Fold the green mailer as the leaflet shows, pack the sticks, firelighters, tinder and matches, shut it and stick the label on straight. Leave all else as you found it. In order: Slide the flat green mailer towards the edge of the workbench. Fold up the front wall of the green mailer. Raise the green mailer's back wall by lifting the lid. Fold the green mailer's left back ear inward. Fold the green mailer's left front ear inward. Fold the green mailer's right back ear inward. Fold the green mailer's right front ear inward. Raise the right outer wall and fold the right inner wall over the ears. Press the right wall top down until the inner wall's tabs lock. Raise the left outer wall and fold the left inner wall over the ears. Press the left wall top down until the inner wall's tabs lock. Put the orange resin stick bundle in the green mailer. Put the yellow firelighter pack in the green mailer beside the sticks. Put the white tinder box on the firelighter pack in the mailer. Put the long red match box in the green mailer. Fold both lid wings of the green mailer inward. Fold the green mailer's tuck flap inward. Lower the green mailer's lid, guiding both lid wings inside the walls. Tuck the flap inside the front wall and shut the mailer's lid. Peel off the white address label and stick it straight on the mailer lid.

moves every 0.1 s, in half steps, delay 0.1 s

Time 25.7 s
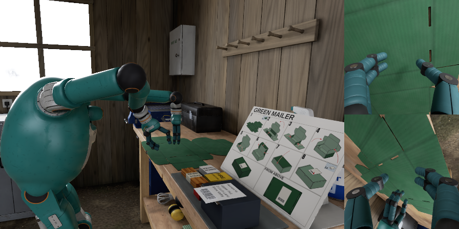C509 R484574512552583522414550513053t500465646i512535646m488535646e469494436 L504583551498600498495502600058t500538646i512463647m488463647e437520584

R418520527459448484500e521490601 L501520502
R451512516475468489500 L500516500
L500516500
L500518500500500500500
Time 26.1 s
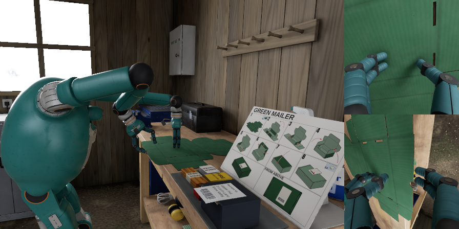C509 R470577517555582518422558475053t500465646i512535646m488535646e471493450 L504586552499600498494502600058t500538646i512463647m488463647e437522583

R502502499499500503500
Lt500499500
R503500501
Li500499500m500499500
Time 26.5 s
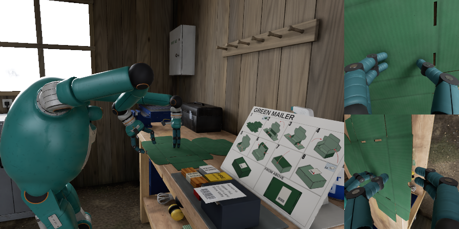C509 R470577517554582518422557474053t500465646i512535646m488535646e471493450 L504586551499600498494502600058t500539645i512464646m488464646e437522583

Lm500498500
R504500501
Li500498501m500498501
R504498501 Lt500498501
hold
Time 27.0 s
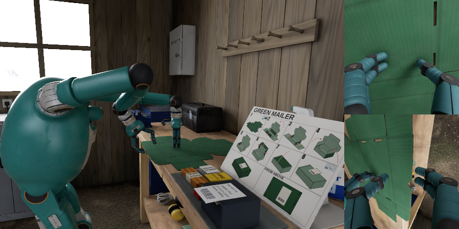C509 R470577517554582518422557474053t500465646i512535646m488535646e471493450 L504586552499600498494502600058t500539645i512463646m488463646e437522584

R503500501
hold
R503514501
R501538502502500499500
R503552501
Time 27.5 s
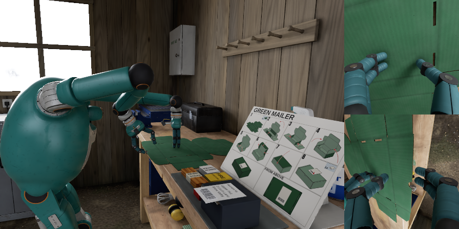C509 R471579517554582518422557474053t500465646i512535646m488535646e472496451 L504586552499600498494502600058t500538646i512463646m488463646e437522584

R507550502 Li500498501m500498501
R519534506
R528518510
R533504510 Lt500499500
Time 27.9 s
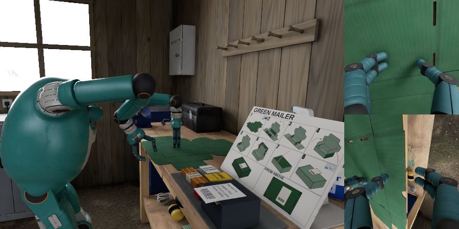C509 R473588518554582519422557475053t500465646i512535646m488535646e473502452 L504586552499600498494502600058t500538646i512463647m488463647e437522584

R530494509
R521482506
R509472503
R506464500502500506500
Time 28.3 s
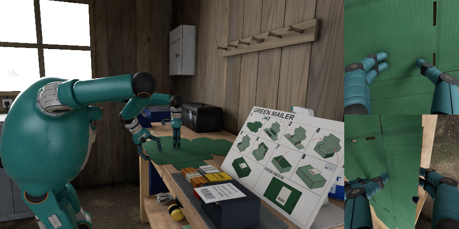C509 R478587520554582518422557475053t500465646i512535646m488535646e473500451 L504586552499600498494502600058t500538646i512463647m488463647e437522584

R511458501505500515500
R522456503508500525500
R535456505509498535500m500498500
R547462510511496541500i500498500m500496500
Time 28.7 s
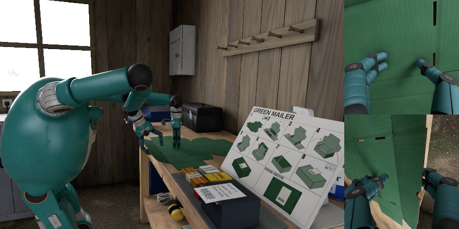C509 R481578520542588522415547476056t500465646i512537646m488538647e469491441 L505585552499600498494502600058t500538646i512463647m488463647e437522584

R556468515512494542500i500497500 Lt500499500
R560476516511494539500i500496500m500493499 Lm500498500
R564484515509494533500i500495500m500491499e506514504
R563494511506494523500i500494500m500490499e509520514
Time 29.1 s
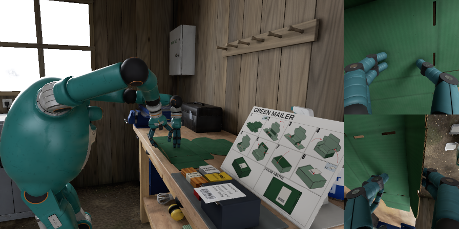C509 R491572522514595529406521475057t500464646i512538647m488539647e468491438 L505586552500600498494502600058t500538645i512463647m488463647e437522584

R559504508504496511500i500493500m500490499e511526515 Lm500498500
R554510503m500490499e509520516
R542516501 Lm500499500
R529514499i500494499m500493499
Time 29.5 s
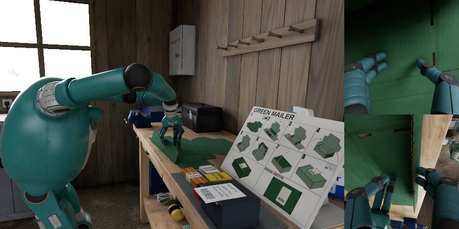C509 R501572524505595532405514473054t500464646i512536647m488535647e470495440 L505586551500600498494502600059t500538645i512462647m488462647e437522583

Ri500493499
Lm500501500
Rm500497499 Li500501500
Ri500494499m500498499
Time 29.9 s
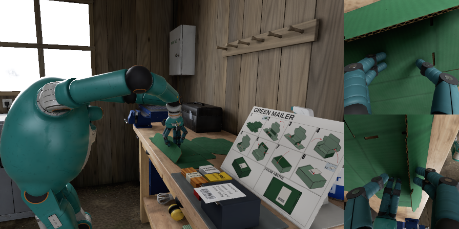C509 R504573524505595532405514473051t500464646i512535647m488531646e471496441 L505586551500600498494502600059t500537645i512462647m488461647e437522583

R493500498t500505500i500498500m500499500 Lt500501500
R470494497i500499500m500500501 Lm500502500
R454496500499502496500t500505500m500501501
R451506506499502492500t500502499i500498499m500498500 Lt500500501i500501501
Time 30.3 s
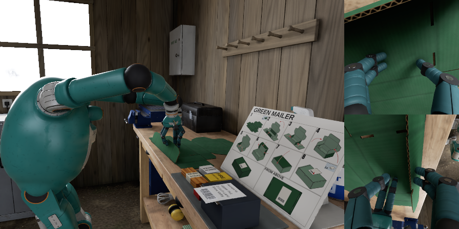C509 R498572524507595532405515473047t500469646i512534647m488532647e470494439 L505586551500600498495502600059t500538645i512462646m488462646e437522583

R454516507501504489500t500504499i500495499m500495499
R454522507502504487500t500506499i500493499m500492499 Lm500502500
R451524510501504485500t500506499e499486509
R449526511501504483500t500507499i500494500m500492499
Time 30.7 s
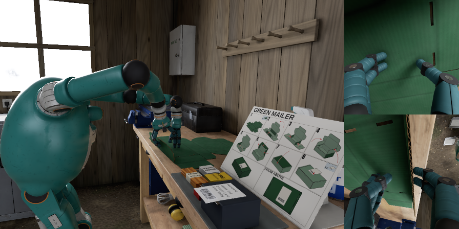C509 R488576525517593532406526476036t500474645i512528646m488527646e469491439 L505586551500600498495502600058t500538645i512462647m488463646e437522583

R461520509502504487500t500497501i500500501m500501501 Li500502501
R482510504i500501501m500503501 Lm500499500
hold
R502502499
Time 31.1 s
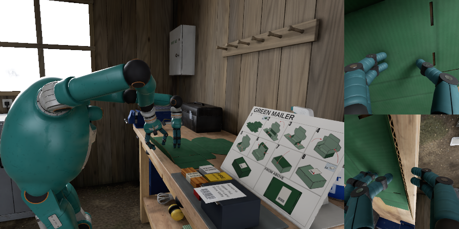C509 R483578527523591533408531478039t500472646i512527647m488527647e469491441 L505586551500600498495502600058t500538646i512462647m488463646e437522583

hold
Rt500505500i500495500m500495500 Li500502500
hold
Rt500505500i500495500m500495500
Rt500505500i500495500m500495500
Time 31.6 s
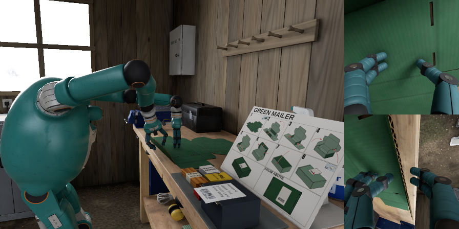C509 R483578526523591533408531478030t500476646i512523647m488523647e469491441 L505586551500600498495502600058t500538646i512462647m488463646e437522583

Rt500505500i500495500m500495500
Rt500505500i500495500m500495500
Rt500505500i500495500m500495500 Li500503500
Rt500505500i500495500m500495500
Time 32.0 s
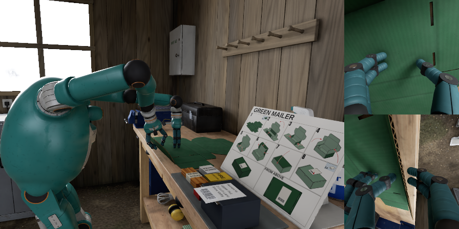C509 R483578526523591533408531478020t500481646i512518647m488518647e469491441 L505586551500600498495502600058t500538646i512462647m488463646e437522583

Rt500505500i500495500m500495500
Rt500505500i500495500m500494500
Rt500505500i500495500m500494500
Rt500505500i500495500m500494500
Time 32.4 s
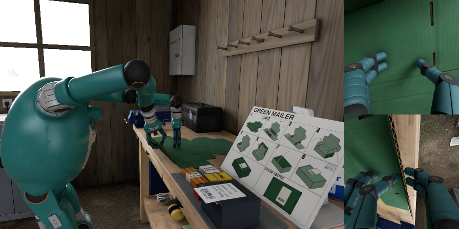C509 R483578526523591533408531478009t500487646i512513647m488513647e469491441 L505586551500600498495502600058t500538646i512462646m488463646e437522583

Rt500505500i500495500m500499500
Rt500505500i500495500
Rt500501500i500495500m500500499
Rt500507496i500495497m500491496 Li500504501
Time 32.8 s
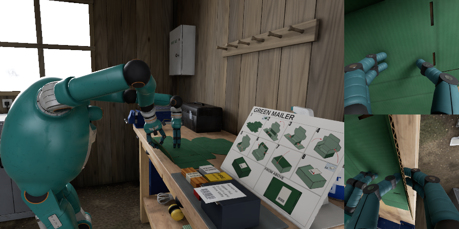C509 R483578526523591533408531478000t500492646i512507647m488511647e469491441 L505586551500600498495502600058t500538646i512462646m488463646e437522583

Rt500514492i500489494m500484493
Rt500520488i500485491m500480491
Rt500519489i500486493m500482492
hold
Rt500518490
R498500501
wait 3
L499484503t500499500i500503500
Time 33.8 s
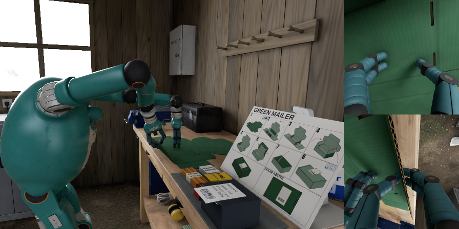C509 R483578527523591533408531478000t500493645i512506646m488509646e469491441 L505586551500600498495502600058t500539646i512463647m488463646e437522583

L499452504
L503432509495498497500i500500499
R498500501 L501442521486496496500i500498500
R487502504 L497464549470490493500e478494592
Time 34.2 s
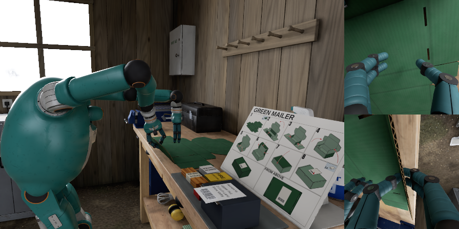C509 R483578527523591533408532478000t500493645i512506646m488509646e469491441 L505577552500600497494503600056t500538646i512466647m488463646e437517586

R474502511500502500500 L496478577456484489500i500498500e457514626
R463502516500504500500 L495482601443478487500e438536638
R456502519 L493480614434476486500e423550631
R451504518498504501500 L493482618431476483500e417558612
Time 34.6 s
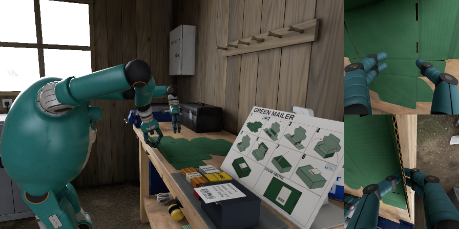C509 R478578529524591533407532480000t500493645i512506646m488509646e470491443 L505569567510594467484534593057t500538646i512463647m488463646e428520610

R450500521 L495478620430474481500
R450500521501504502500 L495480620431474483500
R449502519501504502500 L495484611436476483500
R451502518500504500500 L497492568461484490500
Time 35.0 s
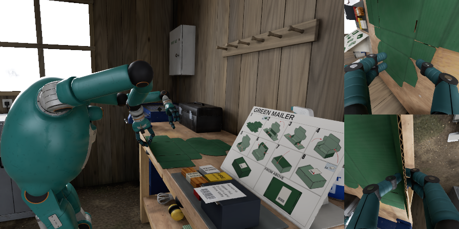C509 R465578534525591532407531483000t500493645i512506646m488509646e471491452 L504563596535558426477581553058t500538646i512463647m488463646e408535631

R456502519500504500500 L499500523486494496500
R463502514 L501502497
R470502510500502500500
R480508504502502493500
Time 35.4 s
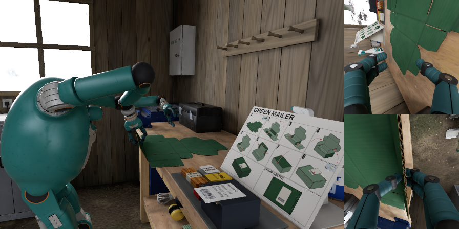C509 R457578537526591531406531485000t500493645i512506646m488509646e472492458 L503561602540547422478588542058t500538646i512463647m488463646e407537631

R488514502504500486500e502510525
R493518498505500484500
R492520496504500482500
R494522496504500482500
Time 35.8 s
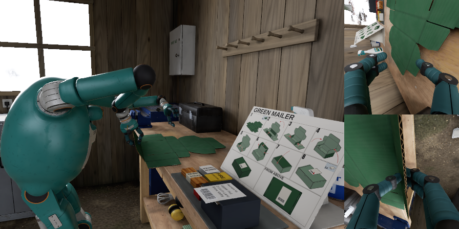C509 R454580538535587534410542487000t500493645i512506646m488509646e472496465 L503562601540548422478588542058t500538646i512463647m488463646e407537631

R495518497505500484500
R497510499503500491500
hold
hold
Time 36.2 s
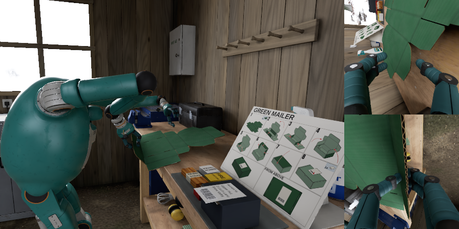C509 R453583537544582537415551488000t500493644i512506646m488509646e473499469 L503562601540548422477588542058t500538646i512463647m488463646e407537631

hold
hold
hold
L515516487501506502500
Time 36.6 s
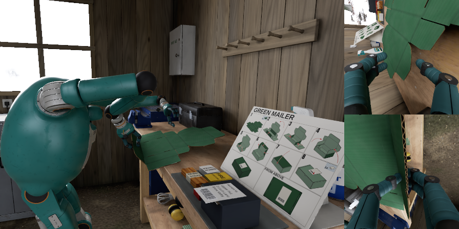C509 R453583537544582537415551488000t500493644i512506646m488509646e473499469 L503562601540548422477588542058t500538646i512463647m488463646e407537631

L529532474501512502500
L530536471501512502500
L524532477502508499500
L512534485502504499500
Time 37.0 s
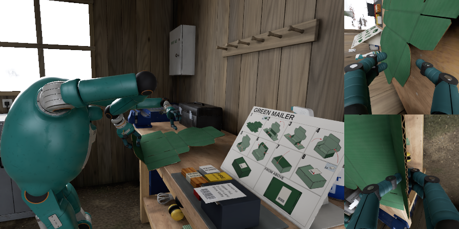C509 R453583537544582537415551488000t500493644i512506646m488509646e473499469 L508567597535548419479588544058t500538646i512463647m488463646e416536623

L504540492
L503536495
L503528491
L506516481
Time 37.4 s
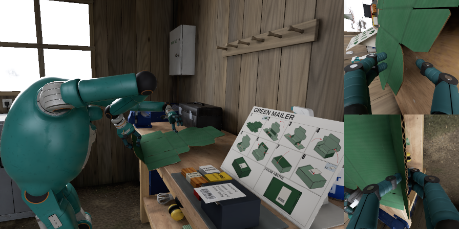C509 R453583537544582536415551488000t500493644i512506646m488509646e473499469 L510575595533549419481587545058t500538646i512463647m488463646e421537617

L510508472
L514502460
L515502451
L519500443
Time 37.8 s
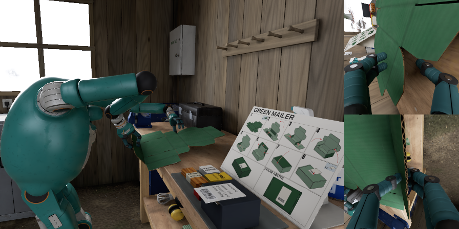C509 R453583537544582536415551488000t500493644i512506646m488509646e473499469 L512577587533549419481587545058t500538646i512463647m488463646e421540614

L519500443e510502486
L513498462
hold
hold
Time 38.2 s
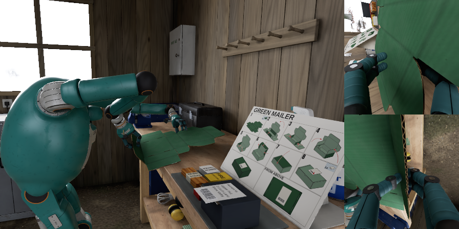C509 R453583537544582537415551488000t500493644i512506646m488509646e473500469 L515577577533549419480587545058t500538646i512463647m488463646e423540612

hold
hold
hold
R503502501499500503500t500509496i500493497m500491497
R505502503497500505500t500499500i500499500m500499500
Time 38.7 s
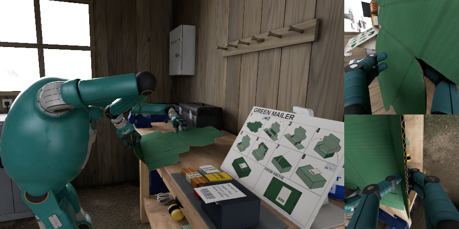C509 R453583537544582536415551488000t500493644i512506646m488509646e473500469 L515577577533549419480587545058t500538646i512463647m488463646e423540612

R507502502t500498500i500501500m500501500
R507502502497500505500t500497500i500502500m500503500
R507502502t500497500i500504500m500504500
R507500502497500503500t500492500i500509500m500508500
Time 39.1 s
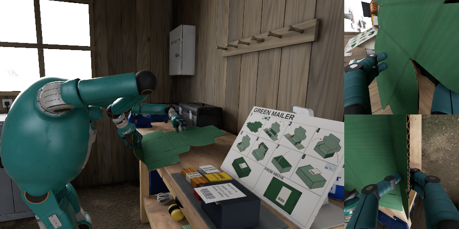C509 R454583538541584535413548487002t500491645i512508646m488511647e473499467 L515577578533549419480587545058t500538646i512463647m488463646e423540612

R504502501496500506500t500482500i500517500m500515500
R505500503t500477500i500523500m500522499
R505500503497500503500t500473500i500527500m500526499 Lt500501500
R506500500497500503500t500473500i500528500m500528500
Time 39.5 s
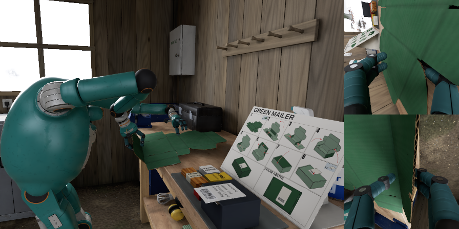C509 R455584538538586533412544486039t500471645i512527647m488528647e472497467 L515577578533549419480587545058t500538646i512463647m488463646e423540612

R504500501497500505500t500472500i500529500m500528500
R504502501497502505500t500480500i500521500m500520500
R507500502497500503500t500488500
R505500503497500503500
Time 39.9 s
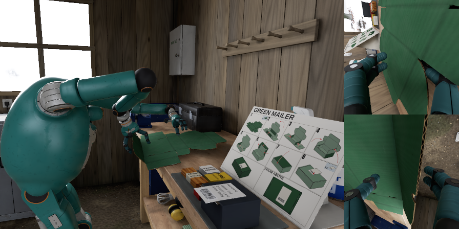C509 R456584538536588531410542486096t500443646i512556647m488556647e472496466 L515577577533549419480587545059t500539646i512463647m488463646e423540612

R505500503497500505500 Lt500499499
R504502501496500506500
R506502500m500501500
R505502503497500503500
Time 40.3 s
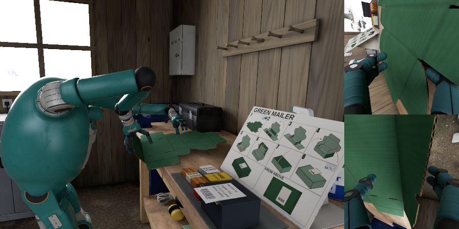C509 R458584538533590528409538484104t500438646i512560647m488560647e472495466 L515577577533549419480587545058t500538645i512463647m488463646e423540612

R504500501497500505500
R507500502497500505500
R507500502497500503500 Lt500500501
R504500501497500503500
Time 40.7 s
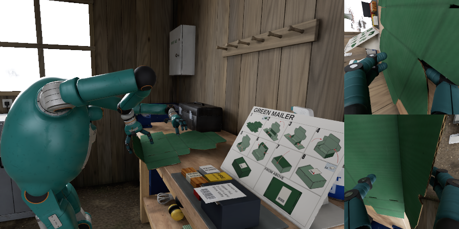C509 R459584539530592526408535483105t500438646i512560647m488561647e472495466 L515577577533549419480587545058t500538645i512463647m488463646e423540612

R504502501497500505500
R507502502496500506500
R507500502495500504500 Lt500499500
R505500503497500503500
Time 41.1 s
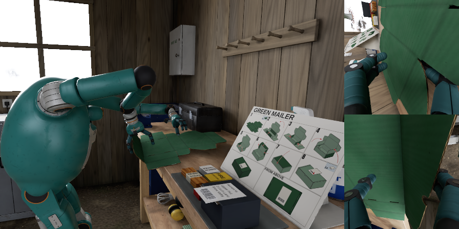C509 R460584539527594523407531482105t500438646i512560647m488561647e472494466 L515577577533549419480587545058t500539646i512463647m488463646e423540612

R504500501497500505500
R504500501
R507500502497500503500
R507502502495500504500
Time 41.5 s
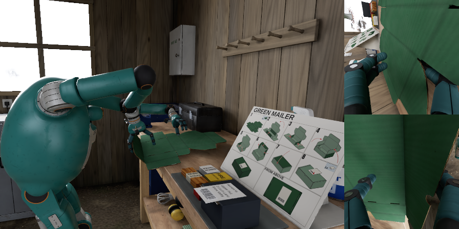C509 R461584539524595522406528482105t500438646i512560647m488561647e472494466 L515577577533549419480587545058t500538646i512463647m488463646e423540612

R504500501497502503500
R504500501497500505500
R507500502497500505500
R507502502497500503500
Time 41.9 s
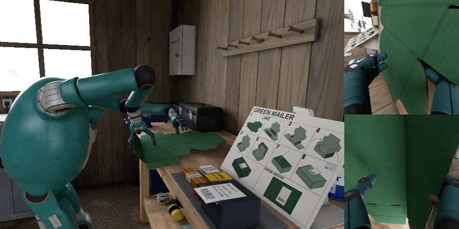C509 R462584539521596519405524481105t500438646i512560647m488561647e472494466 L515577577533549419480587545058t500538646i512463647m488463646e423540612

R504502501497500503500
R504500501497500505500
R507500502497500505500e499494504
R507502502497500503500e498496507
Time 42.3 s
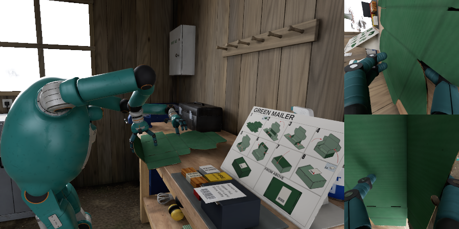C509 R463585539518597517404521481105t500438646i512561647m488561647e472494466 L515577578533549419480587545058t500538646i512463647m488463646e423540612

R503508501 Lt500499499
R503516501
R500528500 L499504498
R502532499
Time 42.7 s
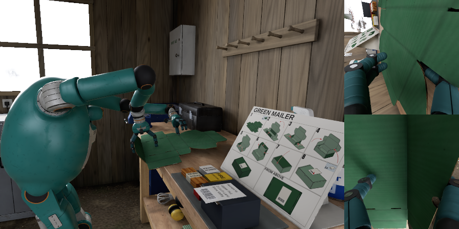C509 R464586540517597515404519480107t500438645i512562646m488561647e472494467 L515577578533549419481587545057t500537645i512463647m488463646e423540612

R504530499
R508526497t500505501i500496501
Rt500506502i500495502
Rt500507503i500494502 Lt500500501
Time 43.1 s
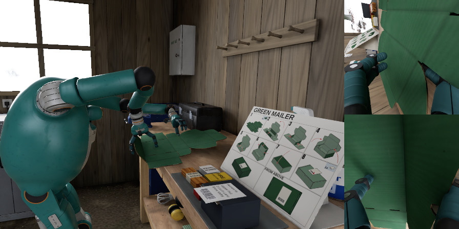C509 R463588540520597516404523481112t500434644i512564645m488561647e472495468 L515577577533549419481587545058t500538645i512463647m488463646e423539611

Rt500510502i500495502
R512520498497500509500t500516501i500496501
R515518499498500513500t500515501i500497501 L504498499500500500500
R510516499499498515500 L504484501503508491500t500498500
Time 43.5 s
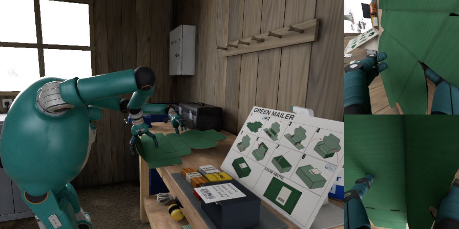C509 R464588540520597515404522482107t500437644i512562646m488561647e472495468 L515577578532549419481587545060t500540646i512463647m488463646e423540611

R506516498497498516500t500511502 L504468501508514479500
R506518498 L496468499511516471500t500497500
R506518498497498516500t500510502 L485476499513518470500t500496500
R506518498495498516500t500510501 L476478497514522466500
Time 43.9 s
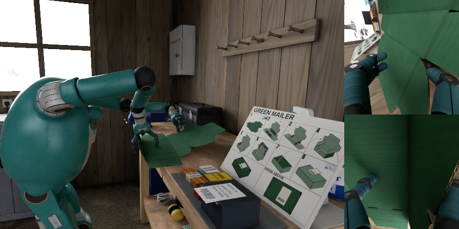C509 R466587540517597515404520481103t500442644i512562646m488561647e472495468 L514573577532548419498586551060t500540646i512463647m488463646e422539613

R508518497497500516500 L469478495516526459500t500495499
R506518498497500516500t500509501 L461482496517528455500
R506518498495498516500 L456486495518530454500t500495499
R506518498495498516500t500507502 L454492494520530453500e456514540
